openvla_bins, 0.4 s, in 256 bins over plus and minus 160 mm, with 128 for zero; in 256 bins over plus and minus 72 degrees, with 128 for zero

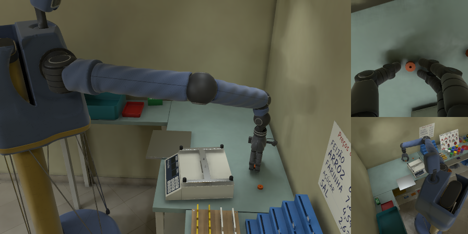R 404 237 1660, 1 87 49, -36 46 -81, 40, tips 0 -32 176, 15 30 178, -15 30 178. Base. Camera 1048, -1 -87 -49

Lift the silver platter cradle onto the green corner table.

116 91 102 128 136 133 66 128 128 128 128 128 128 128 128 128 128 128 128
